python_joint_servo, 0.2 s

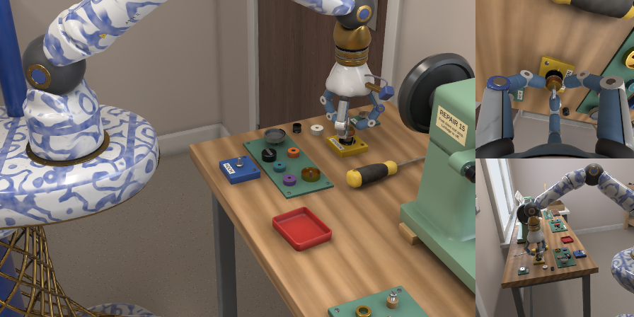R joints 23 46 34 81 -28 60 -167, 604 -16 40, 1 0 -100, -100 -6 -1, 32, tips 0 -24 132, 21 12 132, -20 11 133. Torso joints 498. Base. Camera 306 -1210 738, 6 85 -53, 100 -8 -3
arm.servo_j([0.402, 0.805, 0.595, 1.418, -0.481, 1.055, -2.919])
arm.gripper.move(0.032)
arm.move_thumb(0.000, -0.024, 0.132)
arm.move_index(0.021, 0.012, 0.132)
arm.move_middle(-0.020, 0.011, 0.133)
torso.move(0.498)
base.move(0.000, 0.000, 0.000)

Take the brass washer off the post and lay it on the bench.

arm.gripper.move(0.022)
arm.move_thumb(0.000, -0.019, 0.132)
arm.move_index(0.017, 0.010, 0.132)
arm.move_middle(-0.016, 0.009, 0.133)
